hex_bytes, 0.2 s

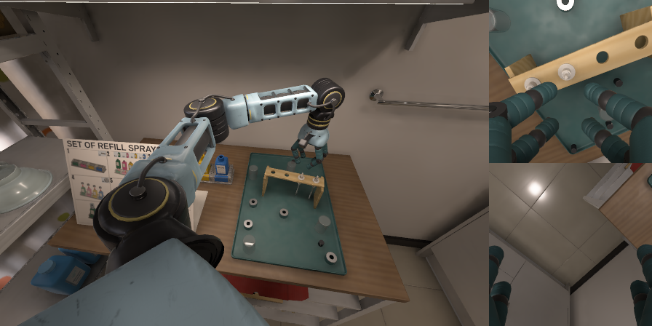R 503 253 40, 0 100 0, -58 0 82, 112, tips 19 -66 131, 19 66 131, -19 66 131, -19 -66 131. L 205 419 461, -1 100 -1, -77 0 63, 22, tips 18 19 131, 19 -19 131, -19 -19 131, -19 19 131. Base. Head 55 43. Camera 607, 0 68 73, 100 0 0

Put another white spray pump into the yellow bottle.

8008008008008008000008008008008008008008008008008008008007E77D28A2800800800CD3800800800800800800800800800800800800800800800800800
